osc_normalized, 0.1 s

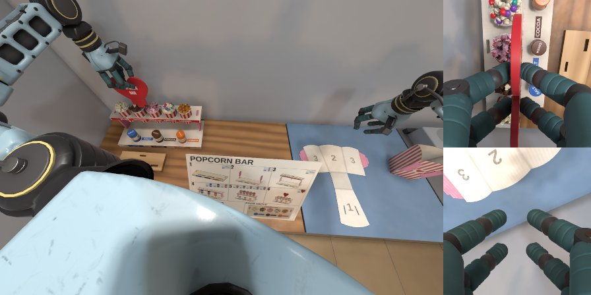R 648 -289 240, 26 -1 -97, 11 99 2, 17, tips 19 -17 131, 19 17 131, -19 17 131, -19 -17 131. L 360 537 321, 11 -14 -98, -90 -44 -4, 0, tips 19 8 130, 19 -8 131, -19 -9 128, -19 8 128. Base. Head 27 62. Camera 111 31 682, 42 22 -88, 46 -89 0

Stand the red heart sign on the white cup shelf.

[0.000, 0.000, 0.000, 0.000, 0.000, 0.000, 0.68, 0.000, 0.000, 0.000, 0.000, 0.000, 0.000, 0.000, 0.000, 0.000, 0.000, 0.000, 0.000, 0.094, 0.021, -0.052, -0.001, 0.001, 0.004, 1.00, 0.000, 0.000, 0.000, 0.000, 0.000, 0.000, 0.000, 0.000, 0.000, 0.000, 0.000, 0.000, 0.000, 0.000, 0.000, 0.000, 0.000]
